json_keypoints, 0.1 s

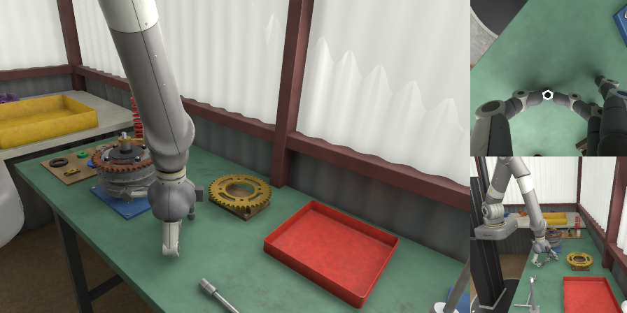R 419 -92 754, 5 6 -100, 61 79 8, 16, tips 0 -22 159, 30 95 176, 0 17 160, -30 95 176. Base. Camera 140 -581 1243, 61 66 -44, 75 -66 5
{"arm": {"points": [413.3, -99.9, 873.5, 408.0, -106.5, 752.5, 430.0, -78.3, 755.3], "thumb": [0.0, -21.9, 158.5], "index": [30.3, 94.7, 176.0], "middle": [0.0, 17.3, 160.4], "ring": [-30.3, 94.8, 176.5]}, "base": [0.0, 0.0, 0.000]}

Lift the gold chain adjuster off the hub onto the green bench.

{"arm": {"points": [413.3, -100.0, 873.5, 406.0, -109.1, 752.2, 432.0, -75.7, 755.6], "thumb": [0.0, -24.4, 158.5], "index": [30.3, 111.7, 166.8], "middle": [0.0, 21.2, 160.3], "ring": [-30.3, 113.3, 166.3]}, "base": [0.2, 0.0, 0.000]}
